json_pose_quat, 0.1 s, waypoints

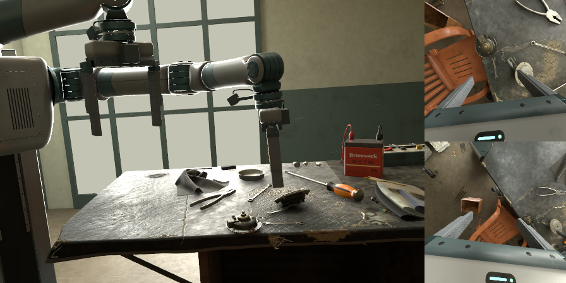R 673 114 290, 0 0 -100, 0 100 0, 128. L 807 428 131, 5 4 -100, -65 76 0, 128. Camera 1316 -231 370, -73 66 -18, 67 74 -7
{"right": {"position": [0.673, 0.114, 0.290], "rotation": [0.001, 0.000, -1.000, 0.001], "gripper": 0.128}, "left": {"position": [0.807, 0.428, 0.131], "rotation": [0.032, -0.345, 0.938, 0.011], "gripper": 0.128}}

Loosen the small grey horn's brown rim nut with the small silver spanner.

{"right": {"position": [0.673, 0.114, 0.258]}, "left": {"position": [0.807, 0.427, 0.099], "rotation": [0.030, -0.338, 0.941, 0.009]}}
